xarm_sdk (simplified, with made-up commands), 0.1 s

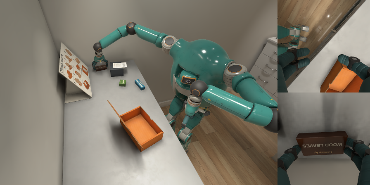R 379 -719 25, -10 -29 -95, 95 -30 -1, 94, tips 0 -59 146, 12 53 147, -12 52 147. L 369 203 149, -1 0 -100, 97 25 -1, 56, tips 0 37 135, 12 -36 136, -12 -36 135. Base. Camera 906 429 831, -48 -56 -68, -77 64 2
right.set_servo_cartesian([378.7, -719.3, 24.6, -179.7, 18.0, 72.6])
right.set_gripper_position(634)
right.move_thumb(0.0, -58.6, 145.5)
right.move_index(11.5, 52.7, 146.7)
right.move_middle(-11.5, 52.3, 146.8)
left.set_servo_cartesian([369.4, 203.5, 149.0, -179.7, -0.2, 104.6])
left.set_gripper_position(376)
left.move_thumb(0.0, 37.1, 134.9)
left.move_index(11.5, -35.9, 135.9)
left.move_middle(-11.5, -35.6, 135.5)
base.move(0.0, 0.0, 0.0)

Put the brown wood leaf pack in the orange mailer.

right.set_servo_cartesian([378.7, -719.3, 50.6, -179.6, 18.0, 72.6])
right.set_gripper_position(523)
right.move_thumb(0.0, -47.1, 146.1)
right.move_index(11.5, 43.2, 146.8)
right.move_middle(-11.5, 44.0, 146.9)
left.set_servo_cartesian([369.4, 203.5, 149.1, -179.7, -0.2, 104.6])
left.set_gripper_position(379)
left.move_thumb(0.0, 37.0, 134.9)
left.move_index(11.5, -35.7, 135.1)
left.move_middle(-11.5, -35.8, 135.5)
